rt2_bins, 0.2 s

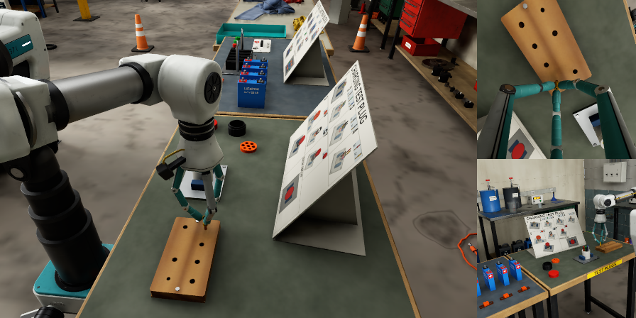R 514 -199 61, 0 0 -100, -48 88 0, 7, tips 0 -10 199, 9 5 199, -8 5 199. Base. Camera 626 -654 545, -7 80 -59, 100 9 0

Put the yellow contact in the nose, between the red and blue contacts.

0 128 128 128 128 128 128 255 128 129 128 126 127 128 129 127 128 128 128 128
